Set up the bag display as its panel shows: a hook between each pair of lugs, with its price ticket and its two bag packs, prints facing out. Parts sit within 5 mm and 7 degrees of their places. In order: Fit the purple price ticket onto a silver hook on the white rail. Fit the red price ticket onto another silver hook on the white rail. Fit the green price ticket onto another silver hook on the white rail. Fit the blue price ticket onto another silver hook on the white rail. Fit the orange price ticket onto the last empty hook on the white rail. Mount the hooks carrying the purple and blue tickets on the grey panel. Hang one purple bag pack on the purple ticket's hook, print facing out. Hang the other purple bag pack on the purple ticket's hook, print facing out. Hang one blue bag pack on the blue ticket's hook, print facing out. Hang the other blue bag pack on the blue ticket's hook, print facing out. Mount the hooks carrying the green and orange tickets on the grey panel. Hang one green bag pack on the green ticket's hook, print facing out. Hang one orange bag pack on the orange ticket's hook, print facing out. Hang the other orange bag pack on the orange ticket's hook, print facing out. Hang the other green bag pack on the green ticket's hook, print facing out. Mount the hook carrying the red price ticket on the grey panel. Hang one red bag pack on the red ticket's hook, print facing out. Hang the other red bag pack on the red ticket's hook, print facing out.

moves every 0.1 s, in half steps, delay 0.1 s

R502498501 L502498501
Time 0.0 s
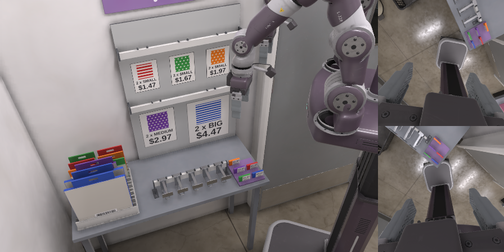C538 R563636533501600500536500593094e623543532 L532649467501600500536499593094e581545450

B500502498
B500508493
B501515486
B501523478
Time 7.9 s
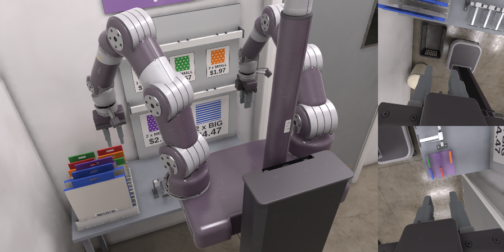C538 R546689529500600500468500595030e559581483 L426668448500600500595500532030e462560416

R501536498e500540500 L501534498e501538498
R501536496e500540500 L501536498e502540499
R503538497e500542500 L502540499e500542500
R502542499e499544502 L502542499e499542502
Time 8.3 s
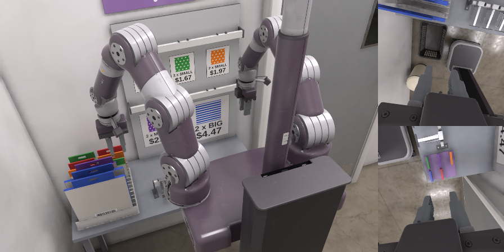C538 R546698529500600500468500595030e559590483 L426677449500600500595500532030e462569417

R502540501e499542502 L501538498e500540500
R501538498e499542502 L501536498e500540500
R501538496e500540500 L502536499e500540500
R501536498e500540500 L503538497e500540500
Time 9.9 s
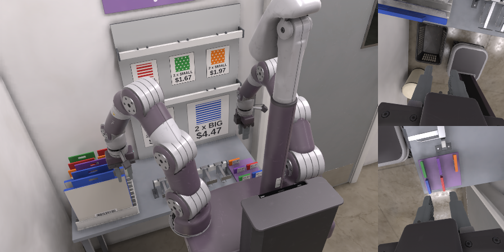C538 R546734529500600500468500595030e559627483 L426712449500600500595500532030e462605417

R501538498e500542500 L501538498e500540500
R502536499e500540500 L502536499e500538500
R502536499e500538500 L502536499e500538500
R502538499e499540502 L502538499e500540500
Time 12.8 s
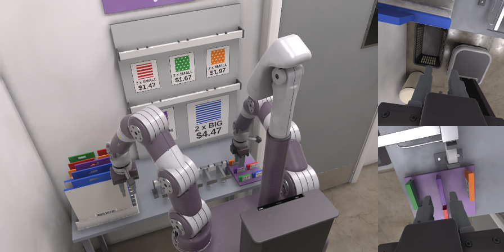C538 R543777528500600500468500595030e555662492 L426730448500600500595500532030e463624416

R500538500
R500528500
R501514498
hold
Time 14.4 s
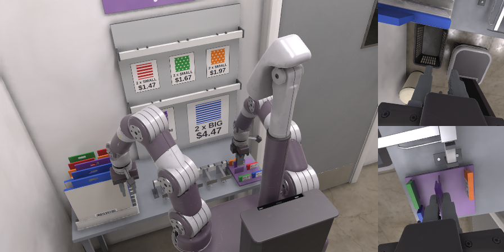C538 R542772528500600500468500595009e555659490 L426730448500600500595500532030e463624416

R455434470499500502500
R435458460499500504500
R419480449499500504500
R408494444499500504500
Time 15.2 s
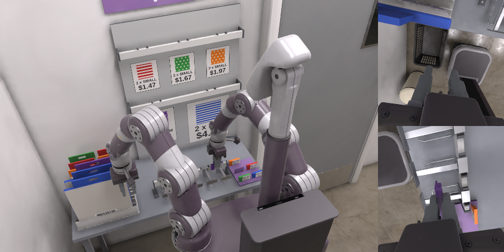C538 R511760510496600500468499595009e541648475 L426730448500600500595500532030e463624416

R402500438498500506500
R399500439498498506500
R401500440498500506500
R402502438498500506500
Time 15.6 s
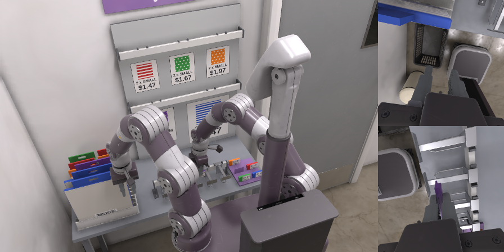C538 R487760496493600499468498595009e527651466 L426730448500600500595500532030e463624416

R402500438498500508500
R402500438
R407500441500500506500
R417500449500500506500
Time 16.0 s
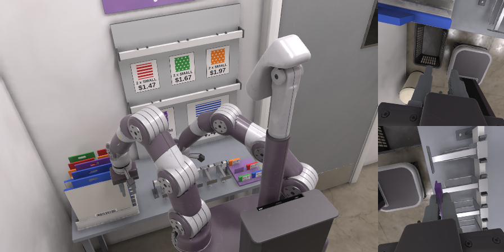C538 R467760484490599499468498595009e517656459 L426730448500600500595500532030e463624416

R440500462
R463500477499500504500
R482500489
R495498494
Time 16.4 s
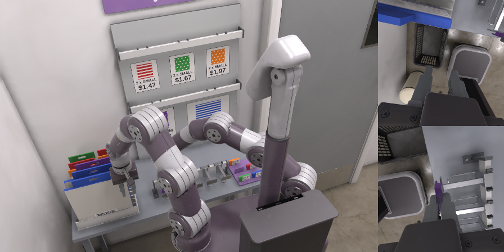C538 R457761478488599499468497595009e513660456 L426730448500600500595500532030e463624416

hold
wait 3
R502498501
R504498501
hold
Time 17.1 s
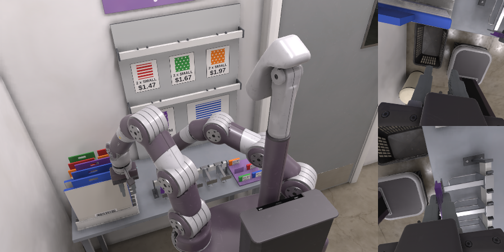C538 R457761478488599499468497595009e513659456 L426730448500600500595500532030e463624416

hold
hold
R502510501
R502522501
R503526505
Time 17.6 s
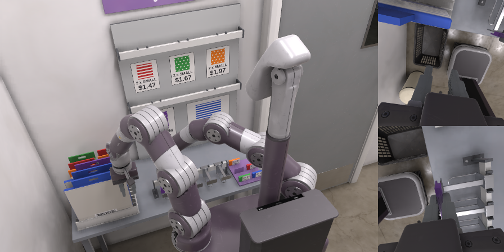C538 R457761478488599499468497595009e513660456 L426730448500600500595500532030e463624416

R501524504
R499518504
R498512499
R495504496500500500500
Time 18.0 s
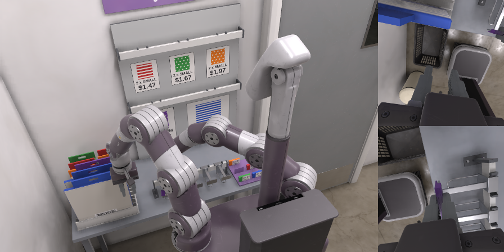C538 R457767480488599498468498595009e511665457 L426730448500600500595500532030e463624416

R493502496501500498500
R497502497502500494500
R501502498505500491500
R501500498505500491500
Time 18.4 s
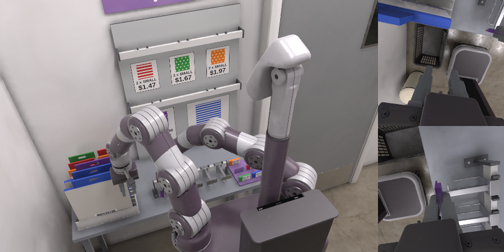C538 R456768479490600499468498595009e510666457 L426730448500600500595500532030e463624416

R501500498505500491500
R502502499503500490500
R502506499502500492500
R504510499
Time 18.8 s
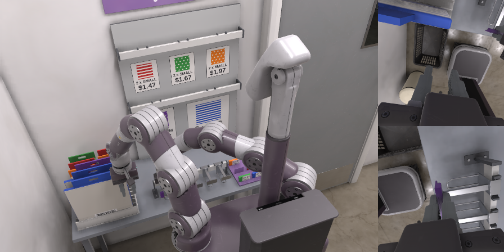C538 R456769479498600502468497595009e508669455 L426730448500600500595500532030e463624416

R506514500
R506510500
hold
hold
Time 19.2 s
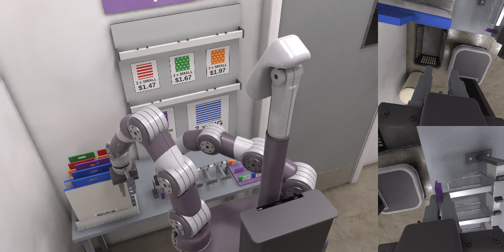C538 R456771479499600502468497595009e508671455 L426730448500600500595500532030e463624416

R502498499500500500515
hold
hold
hold
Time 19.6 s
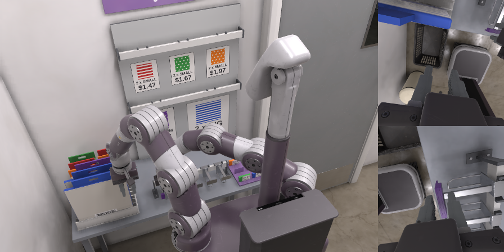C538 R456771479499600502468497595024e508671455 L426730448500600500595500532030e463624416

R502496501
R502486501
R502472499
R512462503
R522458509500500500506
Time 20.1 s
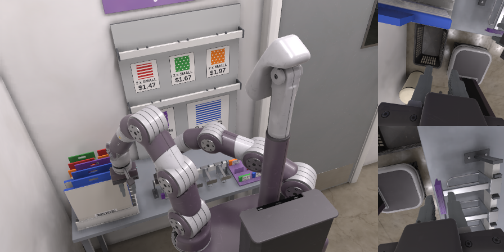C538 R457768479499600502468497595024e508669455 L426730448500600500595500532030e463624416

R540470520
R556486529
R578498540
R590500547
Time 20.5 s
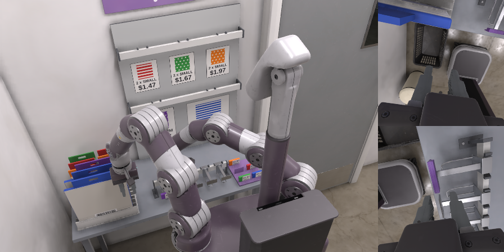C538 R468763486499600502468497595030e515660459 L426730448500600500595500532030e463624416

R599500552499500498500
R601500553
R601500553
R603500553
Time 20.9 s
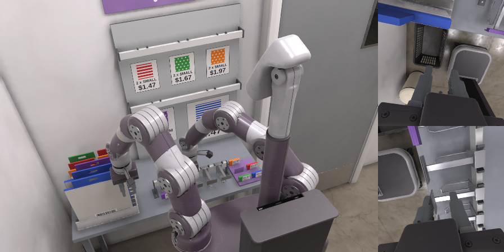C538 R489763496499600501468498595030e525653466 L426730448500600500595500532030e463624416

R603500553
R603500555
R601502553499500498500
R603502553
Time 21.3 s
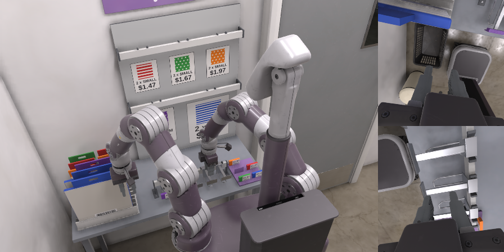C538 R507764506499600501468499595030e534651472 L426730448500600500595500532030e463624416

R601504555
R601510555
R601514555
R601518553
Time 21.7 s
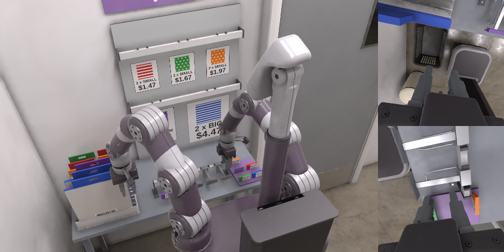C538 R528765517499600500468500595030e546650480 L426730448500600500595500532030e463624416

R601522553
R597524553501500498500
R592524550
R583522545
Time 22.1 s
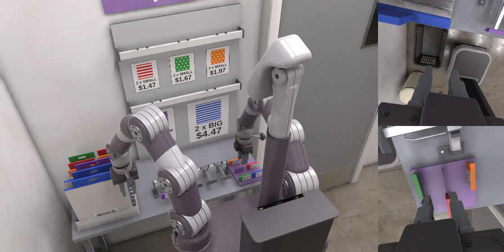C538 R549770528499600500468500595030e558655488 L426730448500600500595500532030e463624416

R561516533501500498500
R538510519
R518504509
hold
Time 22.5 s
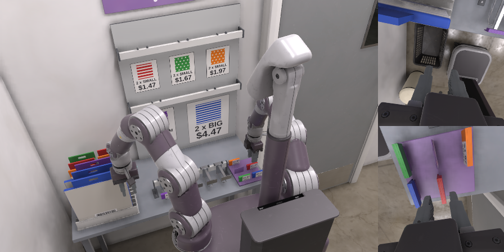C538 R560773534500600499468501595030e566659493 L426730449500600500595500532030e463624416

R500498500500500500500
hold
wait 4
R499500498
hold
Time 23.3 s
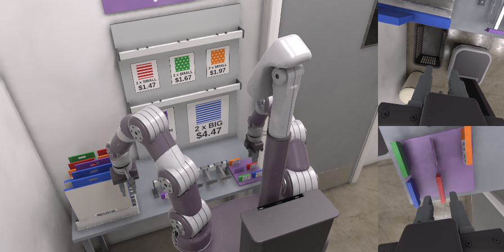C538 R560773534500600499468501595030e566660493 L426730448500600500595500532030e463624416

R501498498
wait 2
R501510498
R501522498
R501536498
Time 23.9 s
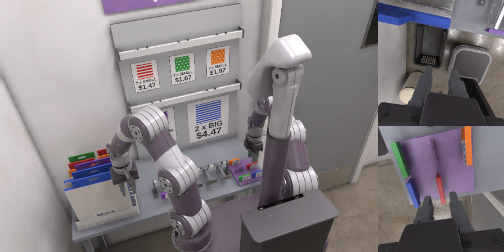C538 R560775534500600499468501595030e566662494 L426730448500600500595500532030e463624416

R501542498
R501538498e497528518 Le499502502
R501528498e498520514
R501514498e500510506
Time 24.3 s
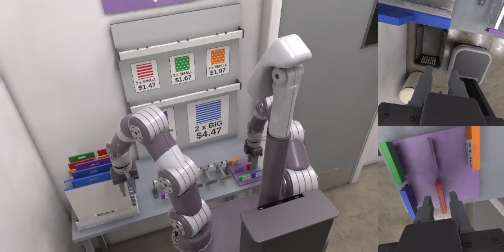C538 R560783534500600499468501595030e566667497 L426730449500600500595500532030e463624416

hold
hold
R502498499500500500477
hold
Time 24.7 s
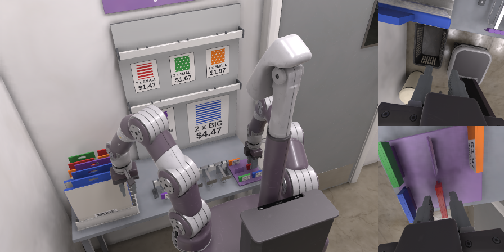C538 R560784533500600499468501595027e566668497 L426730448500600500595500532030e463624416

hold
hold
R500496500
R500486500
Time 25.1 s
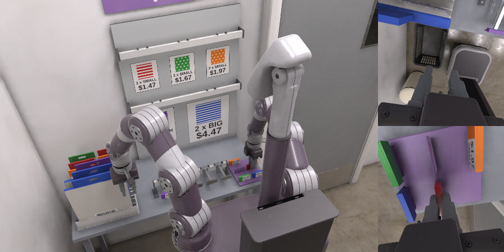C538 R560784534500600499468501595009e566668497 L426730449500600500595500532030e463624416

R501470498
R501444498
R499422498
R488412490
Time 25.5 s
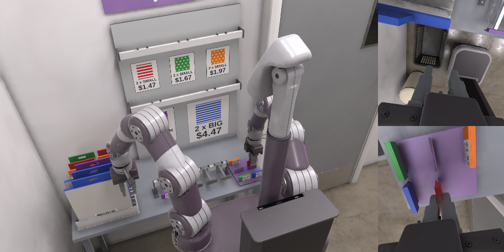C538 R560774534500600500468500595009e566660494 L426730449500600500595500532030e463624416

R476416483
R455436470499500502500
R435458460499500504500
R417478449499500504500
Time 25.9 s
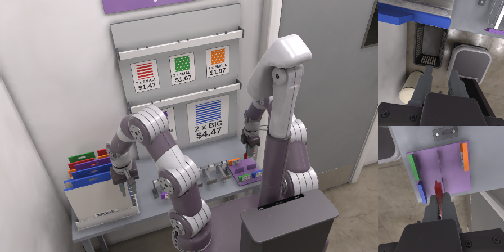C538 R551760528499600500468500595009e562649486 L426730448500600500595500532030e463624416

R408492444499500504500
R403500440498500506500
R402502438
R402502438498500506500
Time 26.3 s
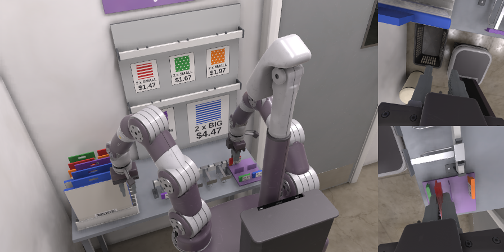C538 R533760518497600500468499595009e554646481 L426730448500600500595500532030e463624416

R399502439498500506500
R400502437498498506500
R402500438498500506500
R402500438498500506500
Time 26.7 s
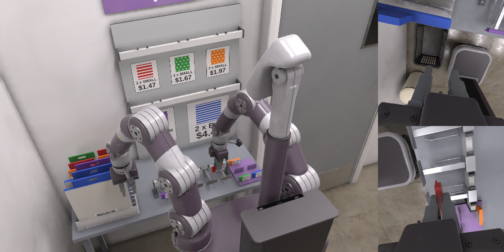C538 R512760506494600499468499595009e542646474 L426730448500600500595500532030e463624416

R399502439498500506500
R399502439500500506500
R401500440500500508500
R407500441
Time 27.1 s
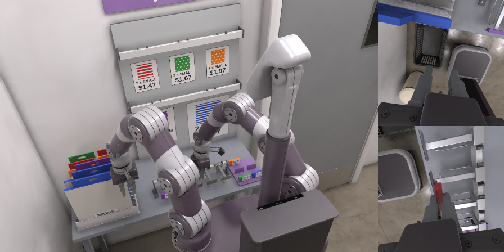C538 R489761493491600499468498595009e528649465 L426730448500600500595500532030e463624416

R419500449498500506500
R440500462
R462500474
R481500486
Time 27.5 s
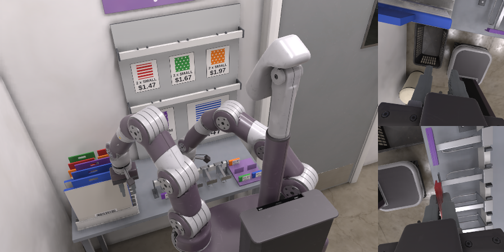C538 R475761485489599499468498595009e522652460 L426730448500600500595500532030e463624416

hold
hold
R502498499499498502500
hold
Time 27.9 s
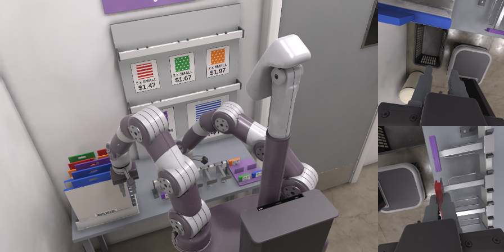C538 R474761484488599499468498595009e521652460 L426730448500600500595500532030e463624416

hold
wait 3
R504498501
hold
hold
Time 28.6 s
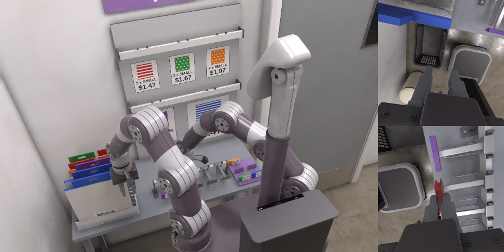C538 R475761484488599498468498595009e521652460 L426730448500600500595500532030e463624416

hold
R502510499
R502520499
R501524502
R501520504
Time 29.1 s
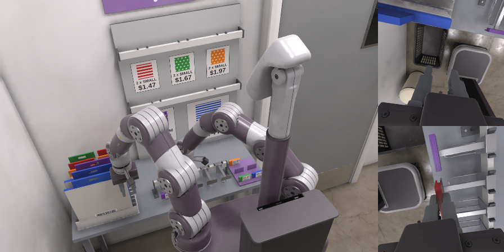C538 R475763484488599498467498595009e521654461 L426730448500600500595500532030e463624416

R497514503
R496510499
R495506496502500499500
R495502496503500497500
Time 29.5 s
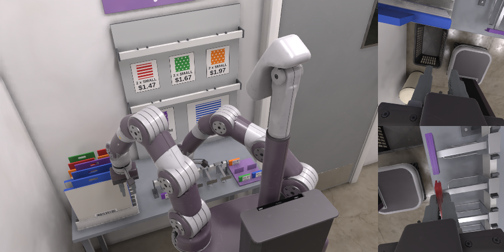C538 R474767485488599498468498595009e519657461 L426730448500600500595500532030e463624416

R497500495502500494500
R499502496502500492500
R501502496503500490500
R501502496503500490500
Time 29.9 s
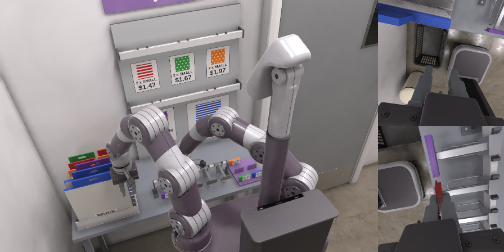C538 R473768485494600501468497595009e517659460 L426730449500600500595500532030e463624416

R501504496502500492500
R503506497502500494500
R502512499
R504516499
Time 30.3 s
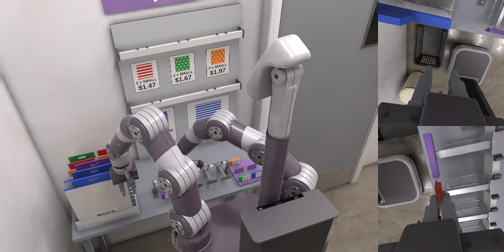C538 R473769485499600503468497595009e515661460 L426730448500600500595500532030e463624416

R506512500
hold
hold
hold
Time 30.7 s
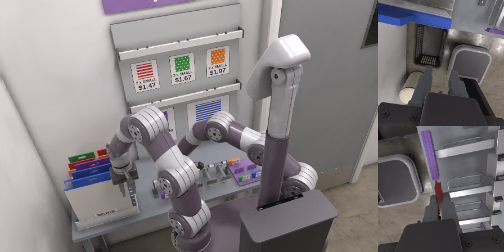C538 R474771485499600503468497595009e515662460 L426730448500600500595500532030e463624416

R503498497501500498515
hold
R501498498500500500500
hold
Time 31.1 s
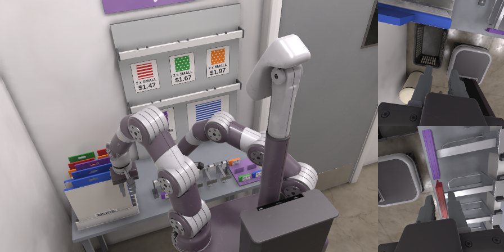C538 R474771485500600503468497595024e515662460 L426730448500600500595500532030e463624416

R502490501
R502478501
R508466502
R518458503
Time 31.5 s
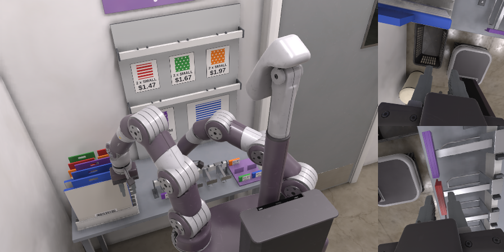C538 R474768485500600503468497595024e515661460 L426730448500600500595500532030e463624416

R531464509500500500506
R547480516
R567494526498500499500
R588500534
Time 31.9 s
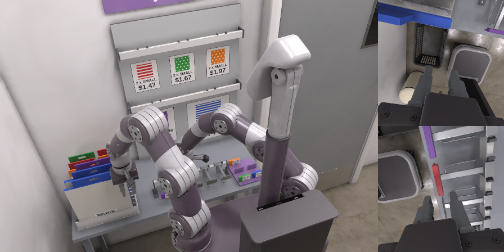C538 R483763489499600502468498595030e522653462 L426730448500600500595500532030e463624416

R601500540
R605500539
R605502539499500498500
R605504541
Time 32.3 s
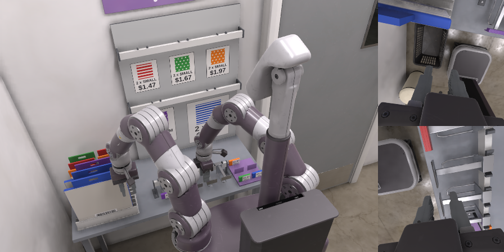C538 R504763497499600501468498595030e533648468 L426730448500600500595500532030e463624416

R607506542
R607510542
R605518539499500498500
R605524541e550510550 Le500502500
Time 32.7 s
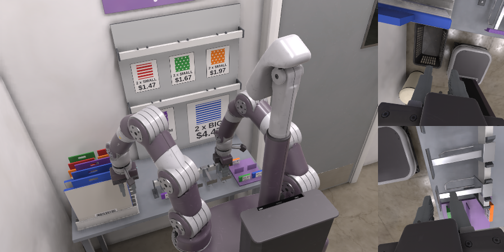C538 R524765504500600501468499595030e542647474 L426730448500600500595500532030e463624416

R599528539
R590530535
R573526530
R549518518
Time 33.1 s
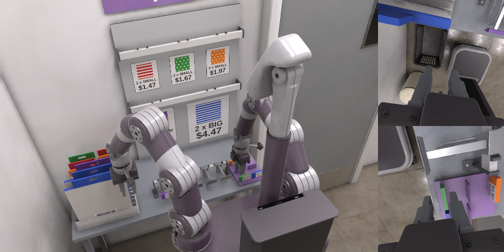C538 R545772512500600500468500595030e555651485 L426730449500600500595500532030e463624416

R526510510
hold
hold
hold
